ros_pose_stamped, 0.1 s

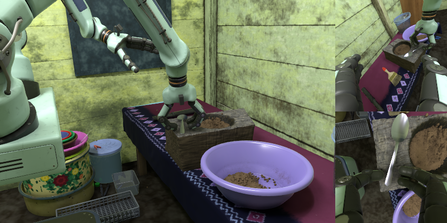R 592 68 153, 16 21 -96, 95 -29 9, 33, tips 0 -29 159, 15 27 160, -15 27 160. L 560 338 376, 67 -58 -46, -74 -58 -34, 152, tips 0 92 177, 15 -91 178, -15 -91 178. Camera 186 -807 519, 35 88 -30, 92 -38 -4
right_pose: {position: {x: 0.5922, y: 0.0681, z: 0.1526}, orientation: {x: -0.793, y: -0.595, z: -0.128, w: 0.036}}
right_gripper: {position: 0.0331}
right_thumb: {thumb_x: 0.0000, thumb_y: -0.0287, thumb_z: 0.1588}
right_index: {index_x: 0.0152, index_y: 0.0270, index_z: 0.1603}
right_middle: {middle_x: -0.0152, middle_y: 0.0269, middle_z: 0.1601}
left_pose: {position: {x: 0.5596, y: 0.3377, z: 0.3759}, orientation: {x: 0.728, y: -0.450, z: 0.511, w: 0.080}}
left_gripper: {position: 0.1523}
left_thumb: {thumb_x: 0.0000, thumb_y: 0.0921, thumb_z: 0.1765}
left_index: {index_x: 0.0152, index_y: -0.0907, index_z: 0.1780}
left_middle: {middle_x: -0.0152, middle_y: -0.0907, middle_z: 0.1780}

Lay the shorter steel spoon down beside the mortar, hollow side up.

right_pose: {position: {x: 0.5916, y: 0.0674, z: 0.1644}, orientation: {x: -0.793, y: -0.595, z: -0.128, w: 0.036}}
right_gripper: {position: 0.0483}
right_thumb: {thumb_x: 0.0000, thumb_y: -0.0377, thumb_z: 0.1618}
right_index: {index_x: 0.0152, index_y: 0.0360, index_z: 0.1634}
right_middle: {middle_x: -0.0152, middle_y: 0.0359, middle_z: 0.1631}
left_pose: {position: {x: 0.5593, y: 0.3377, z: 0.3762}, orientation: {x: 0.728, y: -0.450, z: 0.511, w: 0.079}}
